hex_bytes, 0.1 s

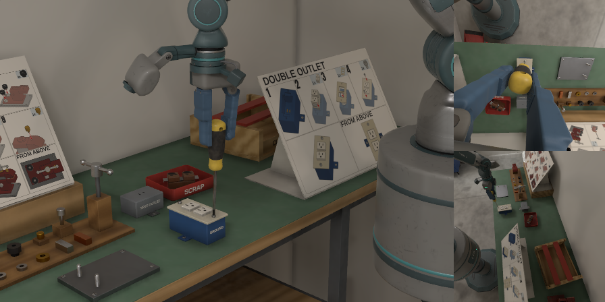R -42 472 1380, -2 100 -3, -85 -4 -53, 31. Base. Camera 1555, 0 34 94, 100 1 0

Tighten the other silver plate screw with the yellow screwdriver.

7E780C7FF7F37E6A8CFF6800800800
